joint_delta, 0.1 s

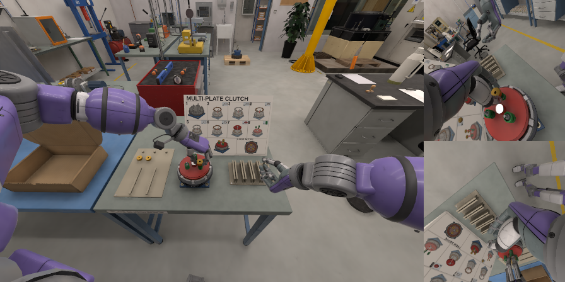R joints 89 57 -108 128 49 -44 -125, 410 -91 1021, 75 57 -33, -36 -6 -93, 14, tips 14 23 124, 24 50 125, 7 52 125, -10 43 56. L joints 102 54 -121 103 117 -33 -50, 404 149 985, 0 0 -100, -21 98 0, 18, tips 16 -30 125, 24 -63 125, 6 -63 125, -10 -43 56. Torso joints 539. Base. Head 14 45. Camera 83 20 1437, 69 17 -70, 24 -97 0

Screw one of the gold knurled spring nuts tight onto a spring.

R501501500500501501499501t500500500i500500501m500500500r500500500 L420452616382596288212485t502478493i498509497m500508497r500500500 B500500500
